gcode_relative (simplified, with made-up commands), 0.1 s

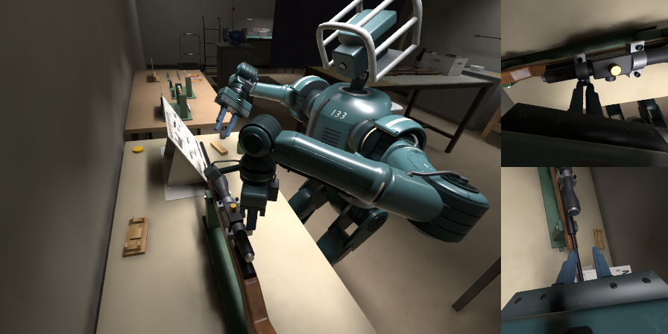R 448 -64 297, 51 51 -69, 81 -2 59, 30. L 468 277 236, 0 0 -100, -42 -91 0, 7. Base. Camera 622 625 629, -31 -77 -55, -94 33 7

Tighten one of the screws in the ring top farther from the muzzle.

T2 G91 G1 X0.0 Y0.0 Z0.0 A-0.1 B0.0 C-0.4 S16.6
